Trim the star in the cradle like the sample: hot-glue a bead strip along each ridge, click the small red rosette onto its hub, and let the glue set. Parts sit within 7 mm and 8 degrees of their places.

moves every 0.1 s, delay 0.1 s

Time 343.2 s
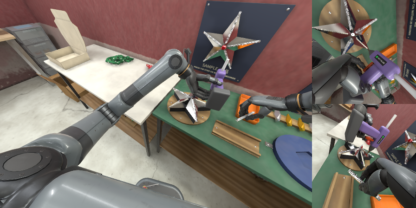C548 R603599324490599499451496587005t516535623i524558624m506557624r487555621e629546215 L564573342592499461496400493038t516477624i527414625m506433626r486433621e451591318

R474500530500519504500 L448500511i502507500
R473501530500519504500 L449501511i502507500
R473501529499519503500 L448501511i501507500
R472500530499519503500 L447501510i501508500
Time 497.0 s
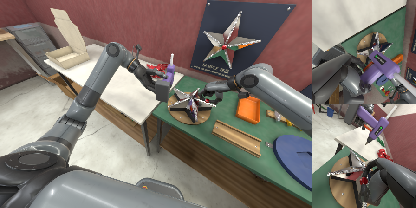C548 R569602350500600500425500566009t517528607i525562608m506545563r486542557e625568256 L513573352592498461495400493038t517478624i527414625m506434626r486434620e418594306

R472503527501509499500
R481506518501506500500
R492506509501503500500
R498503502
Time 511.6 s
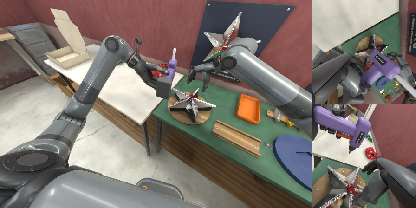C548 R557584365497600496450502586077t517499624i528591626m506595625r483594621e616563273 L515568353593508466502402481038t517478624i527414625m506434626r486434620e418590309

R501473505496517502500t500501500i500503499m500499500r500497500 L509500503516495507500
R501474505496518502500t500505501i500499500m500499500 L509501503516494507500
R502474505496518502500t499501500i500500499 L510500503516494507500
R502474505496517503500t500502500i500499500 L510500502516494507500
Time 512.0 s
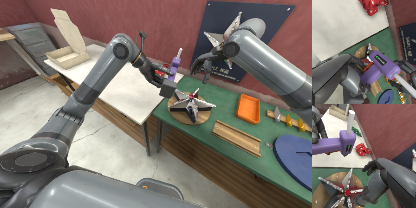C548 R558574367493599492471506595073t517503624i528593625m506592625r483592621e615559276 L519569355594523475512409461038t517478624i527414625m506434626r486434620e417588310

R501473505497517503500t500504500i500499500m500498500 L509501502517494507500t502483496i500508500
R501473505496518502500t500499500m500499500 L509501502517495507500
R501473504496518502500 L509501502516495507500
R501474504496517502500e492481508 L509502502516494508500
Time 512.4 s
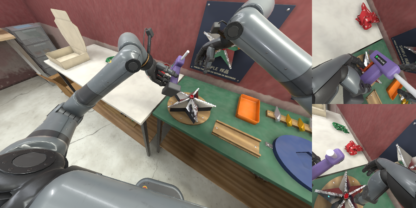C548 R558563369486598489496511599070t517504624i528591625m506591625r483592621e612553281 L523570357592538490525423441038t517478624i527414625m506434626r486434620e417585312

R501474505496517502500 L510502502516494508500
R502473505496518502500 L511501502516494507500
R501473504496517502500 L510501503516494507500
R501474504497517502500 L510502502517495507500
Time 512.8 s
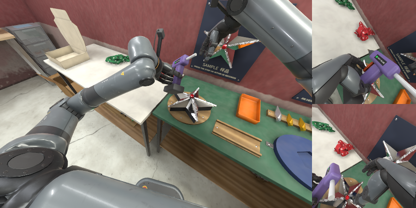C548 R559550371479597487522517596072t517503624i528591625m506591625r483592621e607544285 L527571359587548508539442428038t517478624i527414625m506434626r486434620e419581315

R501476504497517502500 L510501501517495507500
R500483503496517502500 L510502502516494507500
R497492502496515502500 L510503502516494507500
R494505500498510501500 L510503502516495507500
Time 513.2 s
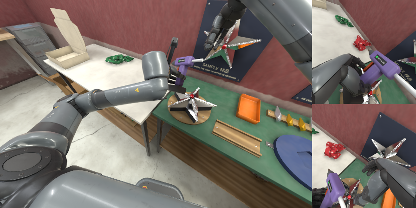C548 R558542373473595488544524587072t517503624i528591625m506591625r483592621e601537289 L531572361580553528550466420038t517478624i527414625m506434626r486434620e424579318

R494514498 L510502502517495507500
R496512498500501500500 L510503502517494507500
L511503502516494507500
L510503503516495508500
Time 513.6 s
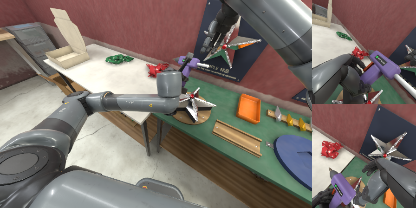C548 R556546373471595488550525583072t517503624i528591625m506591625r483592621e600539290 L535574363570552549560495420038t517479624i527414625m506434626r486434620e433577322

L510503502516495507500e519500503
L510503502517495507500e521512498
L510503502517494507500e522519495
L510504502516494507500e521519495
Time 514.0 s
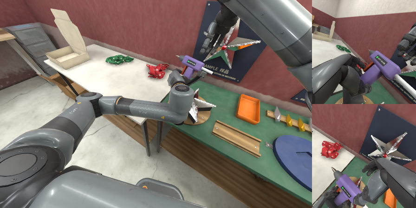C548 R556547373471595489550525583072t517503624i528591625m506591625r483592621e601539290 L539577364560545566565521427038t517479624i527415625m506435626r486434620e441582322

L510503503516494507500e520514495
L509504503516495507500e518512495
L509503502515495506500e516511495
R500500499 L507503501512496505500e512509496
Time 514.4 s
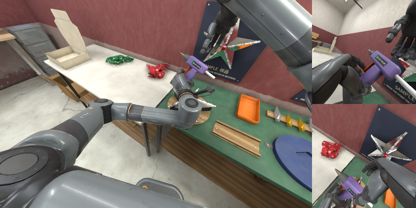C548 R556547373471595489549525583072t517503624i528591625m506591625r483592621e601539290 L543578366551535578567541438038t517479624i527415625m506435626r486434620e448587320

L505501501509498504500e508506497
L502500500505499502500
hold
hold
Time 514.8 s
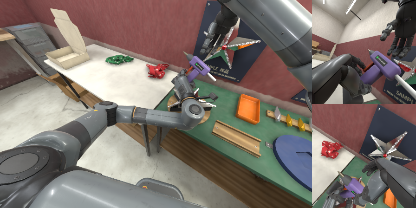C548 R556547373471595488549525583072t517503624i528591625m506591625r483592621e601539289 L545579367547529583567551445038t516479624i527415625m506435626r486434620e452589319

hold
L500499500
R500501499t500501500i500498500m500497500r500498500
R499509498499500501500t500503500i500496500m500495500r500496500
R497519496499499501500m500495500r500496500
R496525495499499501500i500496500m500495500r500495500
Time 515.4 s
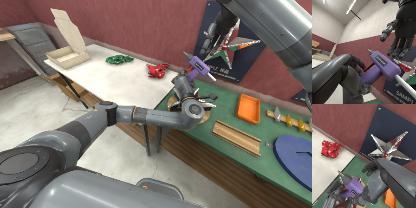C548 R556548372471595488549526583069t517503624i527590625m506589625r484590621e601540289 L545579367547529583567550445038t516479624i527415625m506435626r486434620e452589319

R495526495499499501500t500503500i500496500m500495500r500495500
R494523496i500496500m500495500r500495500
R494519496t500503500i500496500m500495500r500495500
R496511497t500503500i500496500m500495500r500495500
